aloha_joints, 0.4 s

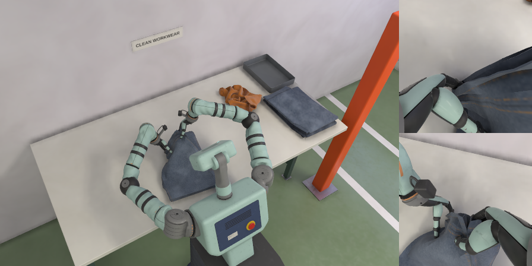R joints 119 54 -63 88 139 -105 124, 566 -26 160, -44 53 -73, 79 -16 -59, 19, tips 16 31 103, 17 73 108, 3 52 107. L joints 96 42 -45 76 136 -117 104, 583 35 56, -68 -40 -61, -71 14 69, 81, tips 13 11 103, 18 -89 104, 3 -89 105. Torso joints 83. Base. Camera -496 550 1554, 56 -36 -75, -52 -86 3
[1.684, 0.733, -0.794, 1.331, 2.381, -2.044, 1.820, 1.00, 0.013, 0.011, 0.103, 0.018, -0.089, 0.104, 0.003, -0.089, 0.105, 2.071, 0.949, -1.107, 1.544, 2.427, -1.827, 2.162, 0.23, 0.016, 0.031, 0.103, 0.017, 0.073, 0.108, 0.003, 0.052, 0.107, 0.083, 0.000, 0.000, 0.000]

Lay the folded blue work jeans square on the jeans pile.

[1.670, 0.716, -0.767, 1.297, 2.411, -2.051, 1.745, 1.00, 0.012, 0.011, 0.103, 0.017, -0.089, 0.104, 0.003, -0.089, 0.105, 2.072, 0.949, -1.107, 1.541, 2.429, -1.829, 2.161, 0.05, 0.014, 0.040, 0.099, 0.018, 0.074, 0.108, 0.004, 0.040, 0.102, 0.083, 0.000, 0.000, 0.000]
